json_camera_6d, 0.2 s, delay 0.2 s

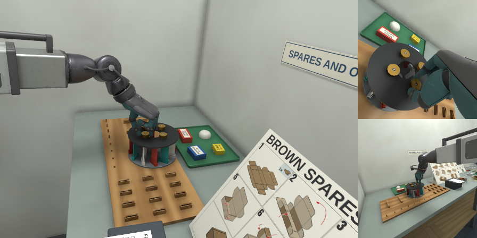R -107 43 753, -10 89 44, 99 3 16, 3, tips 16 31 121, 16 66 123, 7 32 76, -9 29 69, -17 30 59. Base. Camera 1335, 9 -90 -43
{"arm": {"position": [-0.107, 0.043, 0.753], "rotation": [-0.130, -0.452, 0.883, 0.986, 0.032, 0.161], "gripper": 0.003, "thumb": [0.016, 0.031, 0.121], "index": [0.016, 0.066, 0.123], "middle": [0.007, 0.032, 0.076], "ring": [-0.009, 0.029, 0.069], "little": [-0.017, 0.030, 0.059]}, "base": [0.000, 0.000, 0.000]}

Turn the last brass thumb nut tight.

{"arm": {"position": [-0.105, 0.043, 0.752], "rotation": [0.709, -0.250, 0.659, 0.699, 0.367, -0.613], "gripper": 0.000, "thumb": [0.017, 0.042, 0.118], "index": [0.017, 0.055, 0.121], "middle": [0.007, 0.032, 0.071], "ring": [-0.009, 0.028, 0.064], "little": [-0.017, 0.031, 0.057]}, "base": [0.000, 0.000, 0.000]}
